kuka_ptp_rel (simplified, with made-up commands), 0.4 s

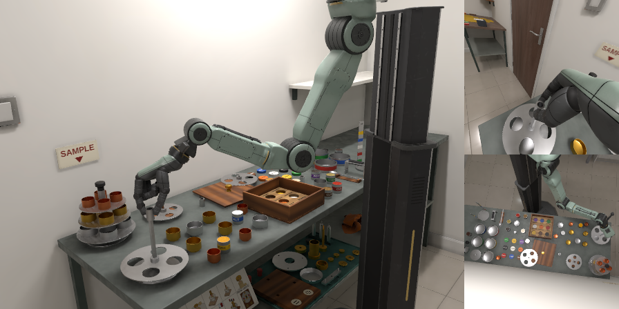R joints -8 21 95 -1 -73 35, 732 121 199, 14 34 -93, 94 -34 1, 5, tips 20 41 148, 21 76 150, 8 54 76, -14 51 68. Torso joints 760. Camera 683 1171 657, -17 -94 -28, -98 19 -4

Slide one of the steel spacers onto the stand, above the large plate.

PTP_REL {A1 0.05, A2 -2.00, A3 -5.99, A4 -0.03, A5 7.99, A6 0.14}
GRIP(0.0)
